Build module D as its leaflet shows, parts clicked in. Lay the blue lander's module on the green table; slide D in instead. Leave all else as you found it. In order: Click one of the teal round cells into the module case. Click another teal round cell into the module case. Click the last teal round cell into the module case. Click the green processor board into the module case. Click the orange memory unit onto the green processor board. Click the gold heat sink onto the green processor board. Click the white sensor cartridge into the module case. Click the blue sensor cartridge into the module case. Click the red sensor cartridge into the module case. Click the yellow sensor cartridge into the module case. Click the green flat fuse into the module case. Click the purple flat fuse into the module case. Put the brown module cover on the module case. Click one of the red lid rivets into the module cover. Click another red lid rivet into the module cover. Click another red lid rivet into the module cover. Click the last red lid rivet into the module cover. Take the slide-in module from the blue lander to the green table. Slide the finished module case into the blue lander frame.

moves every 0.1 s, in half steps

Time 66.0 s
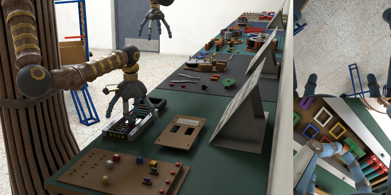C520 R482644586501600500537499593007t500487678i616500677m500514678r384500677e406578513 L512597832500600500465500406195t500610679i610500679m500390679r390500679e523526729

R498516499
R497516501
Rt500515492m500478487
hold
hold
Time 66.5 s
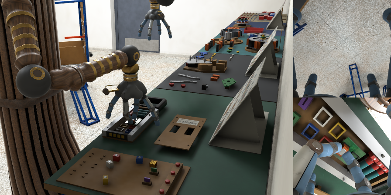C520 R482644586501600500537499593007t500486678i616500677m500513677r384500677e406578513 L512597832500600500465500406195t500610679i610500679m500390679r390500679e523526729

R498504499t500508496m500488494
R498496499t500500499m500499500
R498496499t500499500m500500499
Rt500499499m500501499
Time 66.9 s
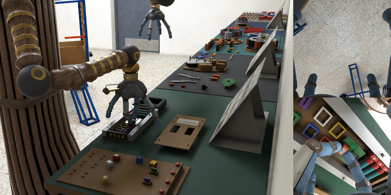C520 R482644586501600500537499593011t500484679i616500677m500515678r384500677e406578513 L512597832500600500465500406195t500610679i610500679m500390679r390500679e523526729

Rt500499499m500502499
Rt500498499m500502499
Rt500494500i513500494m500506500r488500493
Ri517500491m500506501r481500490
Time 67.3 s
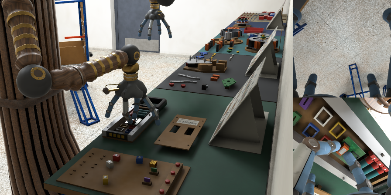C520 R482644586501600500537499593019t500480678i623500674m500519677r379500674e406578513 L512597832500600500465500406195t500610679i610500679m500390679r390500679e523526729

R498496499t500496501i517500490r480500488
R498482499i514500490r484500489
R499470494i513500490m500501501r490500491
R504466472502500501500i511500491r489500490
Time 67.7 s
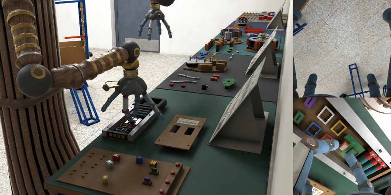C520 R482640586501600500537499593025t500477679i639500664m500522678r363500665e407577512 L512597832500600500465500406195t500610679i610500679m500390679r390500679e523526729

R512472443502502501500
R517482420502504501500r491500492
R520494408
R523498405502502501500i501500499r495500496
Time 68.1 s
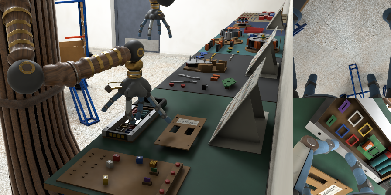C520 R487636567500600502539498592026t500477679i645500658m500523679r356500660e403572506 L512597832500600500465500406195t500610679i610500679m500390679r390500679e523526729

R521500403502502501500r496500496
R523498405502504501500r498500498
R522498406
R522498406502502501500
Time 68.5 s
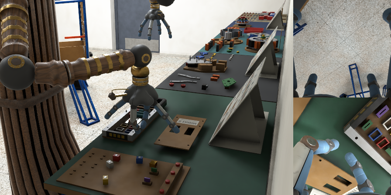C520 R492636546498600503540498591026t500477679i646500657m500522679r354500657e399566500 L512597832500600500465500406195t500610679i610500679m500390679r390500679e523526729

R521498403502504501500
R521498403
R521500403500502500500e505472482
R522502406500504500500e511472483
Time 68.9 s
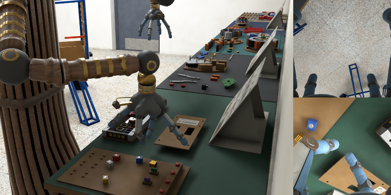C520 R497636527497600505542497591026t500477679i646500657m500522679r354500657e398561496 L512597832500600500465500406195t500610679i610500679m500390679r390500679e523526729

R522502406500504500500
R521506411
R518512418500502500500
R512512438
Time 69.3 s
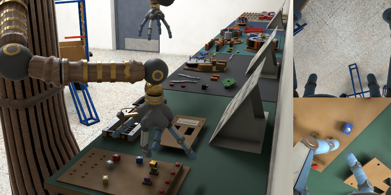C520 R502638507496600506544497590026t500477679i646500657m500522679r354500657e401557494 L512597832500600500465500406195t500610679i610500679m500390679r390500679e523526729

R507510461
R502504482
hold
hold
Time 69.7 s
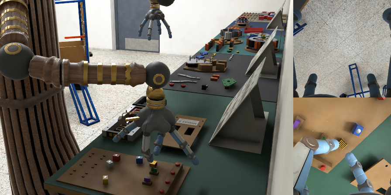C520 R503639502496600505544497590026t500477679i646500657m500522679r354500657e402556494 L512597832500600500465500406195t500610679i610500679m500390679r390500679e523526729

R496500499
hold
hold
R498510499t500498500m500502500
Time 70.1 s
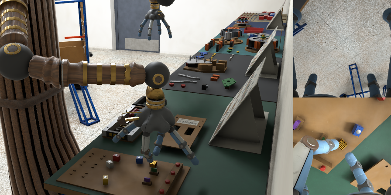C520 R503640502497600505544497590026t500477679i646500657m500522679r354500657e401556494 L512597832500600500465500406195t500610679i610500679m500390679r390500679e523526729

R496520499
R496522499
R497518498t500503500m500497500
R498516499t500505500m500495500
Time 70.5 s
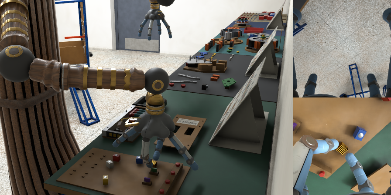C520 R503645502497600505544497590026t500477679i646500657m500523679r354500657e402558495 L512597832500600500465500406195t500610679i610500679m500390679r390500679e523526729

R497514501t500505500
R497508501t500505500m500495500
Rt500505500m500495500
Rt500505500m500497500
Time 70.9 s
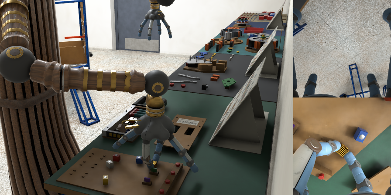C520 R503646502497600505544497590017t500482680i646500657m500519680r354500657e402559496 L512597832500600500465500406195t500610679i610500679m500390679r390500679e523526729

Rt500502498i499500501m500495497r501500501
Rt500505496i494500505m500491494r507500506
Ri492500506m500490494
R498496499t500507496i492500506r508500506
